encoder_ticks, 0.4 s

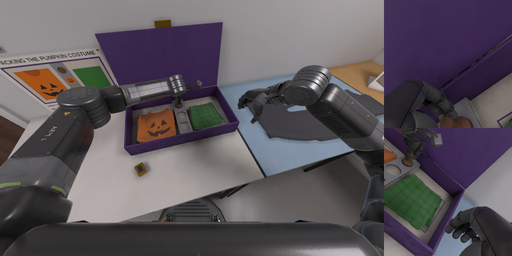R joints 54 59 -42 125 61 -82 34, 437 -224 990, 0 0 -100, 94 34 0, 68, tips 15 6 124, 21 88 125, 4 88 126, -13 89 122, -28 91 109. L joints 83 15 -97 69 43 -68 83, 645 76 868, 7 1 -100, -96 -26 -7, 13, tips 15 -31 125, 24 -58 125, 6 -59 125, -10 -42 59, -21 -41 54. Torso joints 294. Base. Head 0 52. Camera 87 -2 1375, 58 0 -81, 0 -100 0
2667,2717,1573,3475,2742,1113,2439,68,15,6,124,21,88,125,4,88,126,-13,89,122,-28,91,109,2991,2224,949,2832,2540,1280,2987,13,15,-31,125,24,-58,125,6,-59,125,-10,-42,59,-21,-41,54,294,0,0,2048,2047,2639

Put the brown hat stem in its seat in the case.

2667,2717,1573,3475,2742,1113,2439,68,15,6,125,21,88,125,4,88,126,-13,88,122,-28,91,109,2985,2223,948,2828,2534,1285,2990,0,15,-36,123,23,-56,125,6,-55,125,-11,-42,60,-21,-41,54,294,0,0,2048,2048,2639
